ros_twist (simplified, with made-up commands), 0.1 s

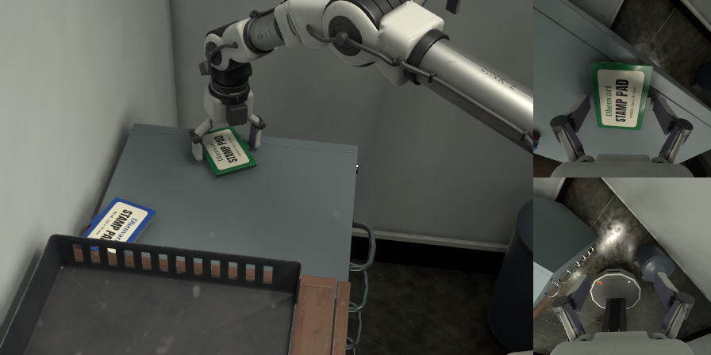R 661 -97 145, 0 0 -100, 0 -100 0, 96. L 710 348 11, 1 5 -100, -24 -97 -5, 96. Camera -175 959 942, 57 -46 -68, -61 -79 2

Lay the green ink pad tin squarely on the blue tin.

right_twist: {linear: {x: 0.000, y: 0.000, z: 0.000}, angular: {x: 0.00, y: 0.00, z: 0.00}}
right_gripper: {position: 0.096}
left_twist: {linear: {x: 0.000, y: 0.000, z: 0.000}, angular: {x: 0.00, y: 0.00, z: 0.00}}
left_gripper: {position: 0.079}
